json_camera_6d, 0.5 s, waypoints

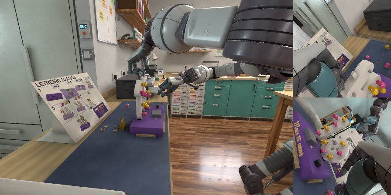R 99 -23 934, -68 68 28, -60 -30 -74, 14, tips 21 34 153, 23 83 155, 9 54 93. L -47 -100 752, -1 96 27, 85 15 -51, 0, tips 29 -55 100, 30 -52 150, 8 -55 93. Base. Camera 354, 0 -96 -27
{"right": {"position": [0.099, -0.023, 0.934], "rotation": [0.420, 0.668, -0.615, -0.602, -0.302, -0.739], "gripper": 0.014, "thumb": [0.021, 0.034, 0.153], "index": [0.023, 0.083, 0.155], "middle": [0.009, 0.054, 0.093]}, "left": {"position": [-0.047, -0.100, 0.752], "rotation": [0.530, -0.228, 0.817, 0.848, 0.148, -0.509], "gripper": 0.000, "thumb": [0.029, -0.055, 0.100], "index": [0.030, -0.052, 0.150], "middle": [0.008, -0.055, 0.093]}, "base": [0.000, 0.000, 0.000]}

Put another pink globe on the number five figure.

{"right": {"position": [0.068, -0.014, 0.989], "rotation": [0.169, 0.084, -0.982, -0.916, -0.354, -0.188], "gripper": 0.014, "thumb": [0.021, 0.034, 0.153], "index": [0.023, 0.082, 0.154], "middle": [0.009, 0.054, 0.092]}, "left": {"position": [-0.044, -0.101, 0.752], "rotation": [0.532, -0.227, 0.816, 0.847, 0.148, -0.511], "gripper": 0.000, "thumb": [0.029, -0.055, 0.099], "index": [0.029, -0.044, 0.146], "middle": [0.008, -0.055, 0.093]}, "base": [0.000, 0.000, 0.000]}
